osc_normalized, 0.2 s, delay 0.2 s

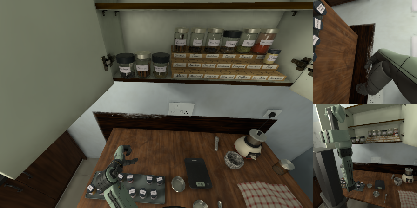R 399 332 285, 66 -37 -65, 48 88 -1, 40, tips 20 15 149, 19 96 150, 8 53 89, -14 49 80. Base. Head 24 38. Camera 109 35 1004, 72 32 -62, 40 -92 0

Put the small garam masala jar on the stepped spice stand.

[-0.139, 0.207, -0.163, 0.012, -0.018, -0.008, 0.30, 0.000, 0.000, 0.000, 0.000, 0.000, 0.000, 0.000, 0.000, 0.000, 0.000, 0.000, 0.000, 0.000, 0.000, 0.000, 0.000, 0.000]
